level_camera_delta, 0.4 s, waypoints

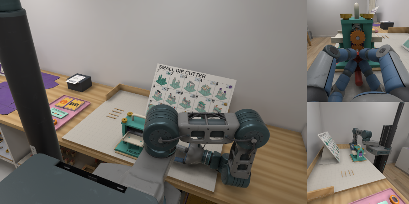R 88 633 689, -91 0 42, 30 71 64, 14, tips 0 -17 157, 17 0 157, 0 16 157, -16 0 157. Base. Camera 711, 2 52 85, 100 -5 0

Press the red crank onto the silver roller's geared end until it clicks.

R495501502500500504486t501514494i478499487m503480488r518499490 B500500500
